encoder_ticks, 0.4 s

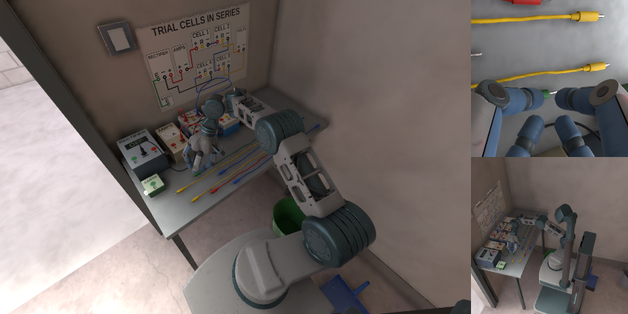R joints 106 -101 58 53 -58 60 -1, 497 -26 51, -4 43 -90, 65 69 31, 23, tips 0 -21 157, 21 0 157, 0 21 157, -21 0 158. Torso joints 528. Base. Head -34 50. Camera 4 120 696, 53 -36 -77, -56 -83 0
3253,900,2713,2655,1386,2729,2031,23,0,-21,157,21,0,157,0,21,157,-21,0,158,528,0,0,2048,1662,2617

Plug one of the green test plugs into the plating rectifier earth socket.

3284,870,2757,2621,1403,2722,2011,14,0,-16,157,16,0,157,0,16,157,-15,0,158,529,0,0,2048,1662,2617
